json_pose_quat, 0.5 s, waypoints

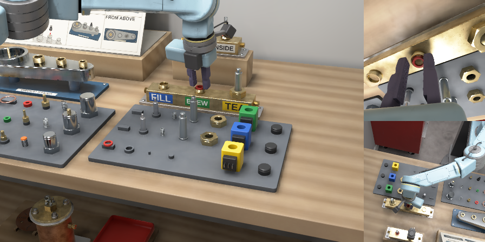R 674 -393 60, 17 -3 -98, -20 -98 0, 22. Camera -237 -680 496, 82 31 -49, 34 -94 -3
{"arm": {"position": [0.674, -0.393, 0.060], "rotation": [0.007, 0.991, -0.102, 0.089], "gripper": 0.022}}

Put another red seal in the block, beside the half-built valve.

{"arm": {"position": [0.677, -0.391, 0.065], "rotation": [0.009, 0.990, -0.109, 0.088]}}
